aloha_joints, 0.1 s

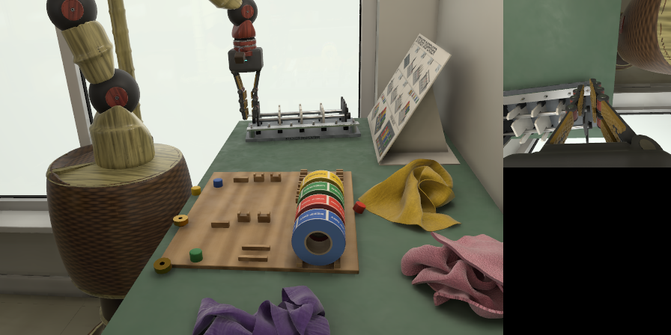R joints -34 -17 31 118 -1 48 -61, 337 203 97, 1 -2 -100, -99 -10 0, 12. Torso joints 91. Camera 690 -1101 450, -25 90 -36, 97 24 -7
[-0.597, -0.288, 0.543, 2.053, -0.025, 0.837, -1.062, 0.09, 0.091]

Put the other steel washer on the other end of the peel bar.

[-0.639, -0.254, 0.562, 2.034, -0.003, 0.799, -1.113, 0.00, 0.091]
